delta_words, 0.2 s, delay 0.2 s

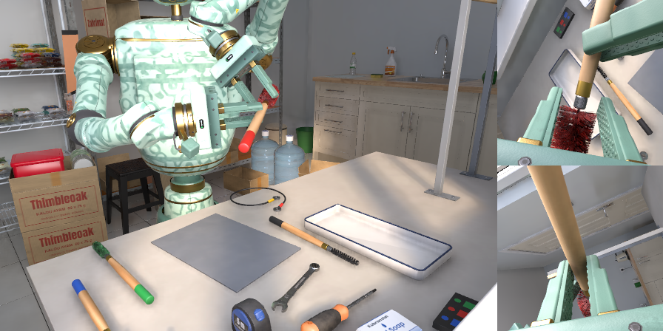R 12 122 713, 99 -6 15, 3 98 22, 15. L 30 104 769, 56 77 -32, -72 64 28, 37. Base. Camera 462, -1 31 95, 100 2 0

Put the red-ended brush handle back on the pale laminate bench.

R right 0 tipaway 0 close 15 L left 1 tipnear 2 cw 2 tipright 8 open 17
